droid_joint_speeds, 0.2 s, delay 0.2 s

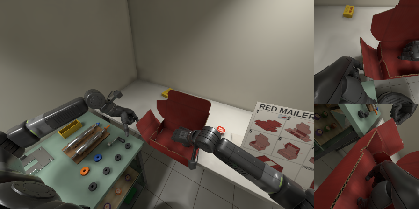R joints 56 21 -72 102 43 -59 -12, 451 58 838, 35 -6 -93, 16 99 0, 29, tips 15 16 125, 15 78 125, 6 43 74, -10 40 66, -22 39 59. L joints 19 73 -16 115 90 -67 43, 386 285 932, -29 -57 -77, -94 1 35, 65, tips 15 10 124, 15 -97 126, 6 -43 74, -10 -40 66, -21 -39 60. Torso joints 291. Base. Head 22 38. Camera 89 35 1391, 71 30 -64, 38 -93 -1

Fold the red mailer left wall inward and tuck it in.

[0.00, 0.00, 0.00, 0.00, 0.00, 0.00, 0.00, 0.85, 0.000, 0.000, 0.000, 0.000, 0.000, 0.000, 0.000, 0.000, 0.000, 0.000, 0.000, 0.000, 0.000, 0.000, 0.000, -0.14, -0.10, 0.16, -0.12, 0.29, 0.08, -0.93, 0.36, -0.002, -0.002, -0.003, 0.000, 0.005, 0.001, 0.000, 0.000, 0.000, 0.000, 0.000, 0.000, 0.000, 0.000, 0.000, 0.000, 0.000, 0.000, 0.00, 0.00, 0.00]
